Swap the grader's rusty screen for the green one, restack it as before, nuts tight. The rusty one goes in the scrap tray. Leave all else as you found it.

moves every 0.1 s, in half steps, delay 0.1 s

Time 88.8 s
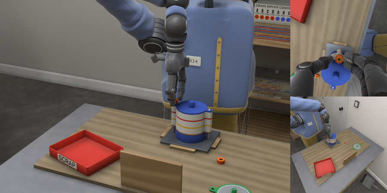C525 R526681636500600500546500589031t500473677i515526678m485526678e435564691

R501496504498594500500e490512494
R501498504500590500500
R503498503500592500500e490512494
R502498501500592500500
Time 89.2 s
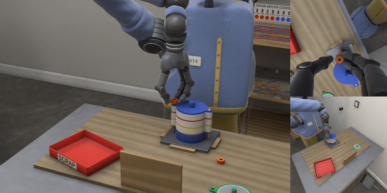C525 R526681637500600500593500537031t500473677i515526678m485526678e433566690

R503496503500592500500e490512494
R503498503500592498500
R503498503500594498500e488512495
R503498503500592500500
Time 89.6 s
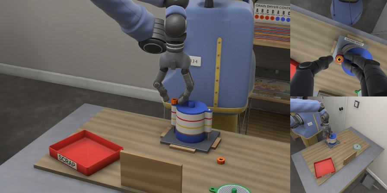C525 R526681637500600500595500468031t500473677i515526678m485526678e432568688

R503498503500592500500e494510493
R503498503500592500500
R503498503500592500500e491512496
R504498501500592500500
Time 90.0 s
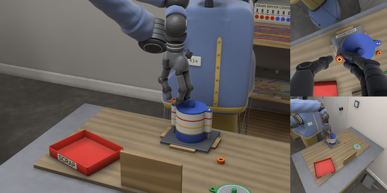C525 R526681638500600501551500414031t500473677i515526678m485526678e431570687

R504498501498576500500
R502500501498548500500e493508498
R503502503500524500500
hold
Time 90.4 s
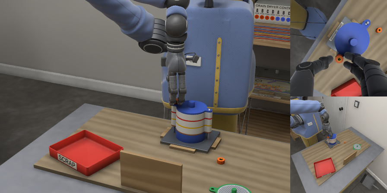C525 R527681638500600500513500401031t500473677i515526678m485526678e431571686

R502498501
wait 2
Rt500506500i500496500m500495500
R502498501500498500500
Rt500506500i500496500m500495500
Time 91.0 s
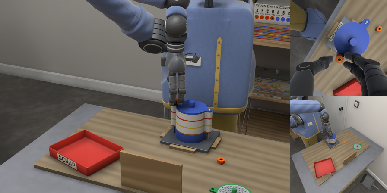C525 R527681638500600500513500401029t500474677i515526678m485525678e431571686

R502498501500496500500t500506500i500496500m500495500
R502498501500488500500t500506500i500496500m500495500
R502498500500480500500t500500499i500496500m500495500
R502498500500464500500t500499499i500496500m500499500e497498505
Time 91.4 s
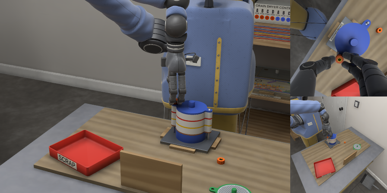C525 R527681638500600500518500402018t500480677i515520678m485519678e431572686

R502498500500444500500i500495500
R500498502498424500500t500504499i500499500m500497499
R500498502498410500500t500510497i500496498m500493498e500494508
R500498502500406502500t500515495i500492497m500489496
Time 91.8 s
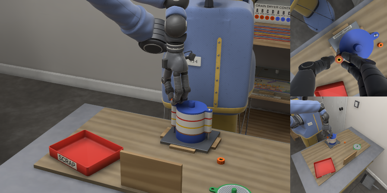C525 R526681637500600500563500422017t500479677i515518678m485518678e431570687

R502496500500406502500t500515494i500490496m500488496e503492505
R502496500500406502500t500515494i500489496
R502496500500406502500e504492507
R502496500500404500500
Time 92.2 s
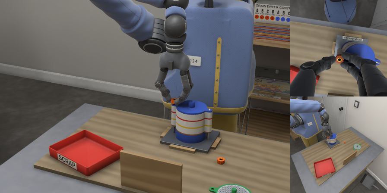C525 R526681637500600500599500484014t500481676i515518678m485517678e433568689

R504496501500406500500e502490508
R504496499500406502500
R504496501499404502500e508490506
R504496501500404500500
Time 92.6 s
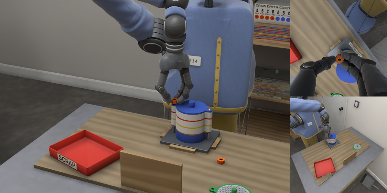C525 R526681637500600500585500553014t500481676i515518678m485516678e434565690

R504498501500406502500e504492507
R504498501500404502500
R504496501500406502500e506488509
R502496501500404500500
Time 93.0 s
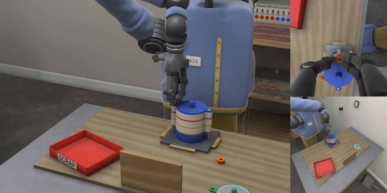C525 R527681636500600501528499596014t500481676i515517678m485516678e436563691

R503498503498404500500e502490510
R503498503498406500500
R505496503500406502500e506490507
R502496501500406502500
